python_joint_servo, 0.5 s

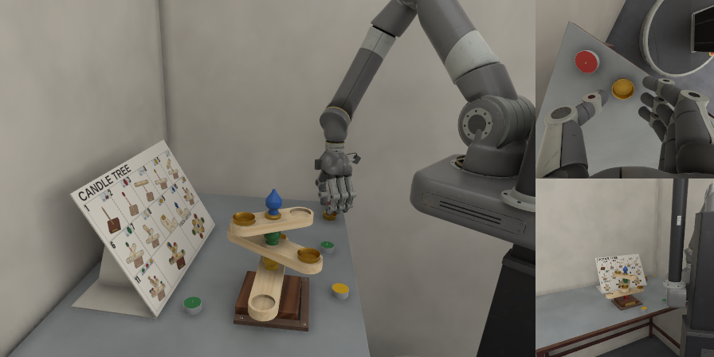R joints 19 36 20 125 -34 29 -145, 475 -5 55, -4 2 -100, -93 35 4, 55, tips 0 -40 176, 30 37 178, 0 38 178, -30 38 178. Torso joints 784. Base. Camera -168 933 544, 66 -66 -34, -70 -71 3
arm.servo_j([0.337, 0.635, 0.350, 2.181, -0.590, 0.507, -2.528])
arm.gripper.move(0.055)
arm.move_thumb(0.000, -0.040, 0.176)
arm.move_index(0.030, 0.037, 0.178)
arm.move_middle(0.000, 0.038, 0.178)
arm.move_ring(-0.030, 0.038, 0.178)
torso.move(0.784)
base.move(0.000, 0.000, 0.000)

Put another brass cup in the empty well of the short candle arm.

arm.servo_j([0.322, 0.654, 0.331, 2.179, -0.599, 0.478, -2.503])
arm.move_middle(0.000, 0.038, 0.177)
arm.move_ring(-0.030, 0.037, 0.178)
